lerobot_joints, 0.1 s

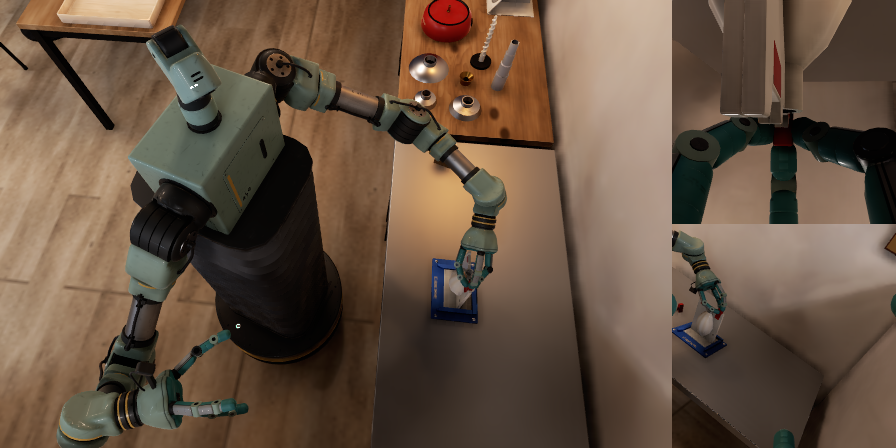R joints -11 38 75 128 -91 102 -143, 292 -402 491, 76 64 -7, 64 -77 -5, 142, tips 0 -82 147, 71 41 147, -71 41 147. L joints 61 25 -70 51 138 -62 -121, 652 76 175, 19 -81 -56, 77 48 -42, 7, tips 0 12 145, 11 -7 146, -8 -5 144. Torso joints 487. Base. Camera 517 -401 1290, -21 39 -90, 91 42 -3
{"right_j1.pos": -10.6, "right_j2.pos": 38.5, "right_j3.pos": 74.5, "right_j4.pos": 128.3, "right_j5.pos": -91.0, "right_j6.pos": 101.9, "right_j7.pos": -143.1, "right_grip.pos": 100, "right_thumb_x.pos": 0.0, "right_thumb_y.pos": -81.8, "right_thumb_z.pos": 146.7, "right_index_x.pos": 70.7, "right_index_y.pos": 40.8, "right_index_z.pos": 146.7, "right_middle_x.pos": -70.7, "right_middle_y.pos": 40.8, "right_middle_z.pos": 146.7, "left_j1.pos": 61.0, "left_j2.pos": 25.5, "left_j3.pos": -69.9, "left_j4.pos": 50.9, "left_j5.pos": 138.5, "left_j6.pos": -62.4, "left_j7.pos": -120.8, "left_grip.pos": 5, "left_thumb_x.pos": 0.0, "left_thumb_y.pos": 12.2, "left_thumb_z.pos": 145.2, "left_index_x.pos": 10.7, "left_index_y.pos": -6.7, "left_index_z.pos": 146.1, "left_middle_x.pos": -8.4, "left_middle_y.pos": -5.1, "left_middle_z.pos": 144.3, "t1.pos": 486.8, "forward.pos": 0.0, "left.pos": 0.0, "turn_left.pos": 0.0}

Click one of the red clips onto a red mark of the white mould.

{"right_j1.pos": -10.5, "right_j2.pos": 38.6, "right_j3.pos": 74.3, "right_j4.pos": 128.2, "right_j5.pos": -91.1, "right_j6.pos": 101.8, "right_j7.pos": -143.1, "right_grip.pos": 100, "right_thumb_x.pos": 0.0, "right_thumb_y.pos": -81.8, "right_thumb_z.pos": 146.7, "right_index_x.pos": 70.7, "right_index_y.pos": 40.8, "right_index_z.pos": 146.8, "right_middle_x.pos": -70.7, "right_middle_y.pos": 40.8, "right_middle_z.pos": 146.8, "left_j1.pos": 60.1, "left_j2.pos": 24.1, "left_j3.pos": -69.1, "left_j4.pos": 47.7, "left_j5.pos": 138.9, "left_j6.pos": -63.2, "left_j7.pos": -123.0, "left_grip.pos": 15, "left_thumb_x.pos": 1.0, "left_thumb_y.pos": -14.9, "left_thumb_z.pos": 127.1, "left_index_x.pos": -19.3, "left_index_y.pos": 20.3, "left_index_z.pos": 113.1, "left_middle_x.pos": 11.2, "left_middle_y.pos": 5.9, "left_middle_z.pos": 131.1, "t1.pos": 487.0, "forward.pos": 0.1, "left.pos": 0.1, "turn_left.pos": 0.0}
